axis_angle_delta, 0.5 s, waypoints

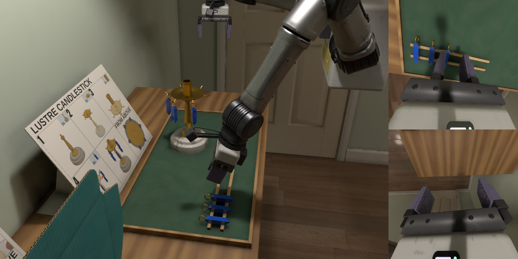R 494 -3 287, 2 3 -100, 99 15 3, 94. L 400 592 100, 37 2 -93, 7 -100 0, 30. Base. Camera 286 1350 676, 18 -84 -50, -98 -20 -3

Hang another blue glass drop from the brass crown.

right position: 0.0 0.0 0.0
left position: -0.5 1.1 -2.2; rotation: -0.02 0.98 -0.19 20.9
base: 0.0 0.0 0.0
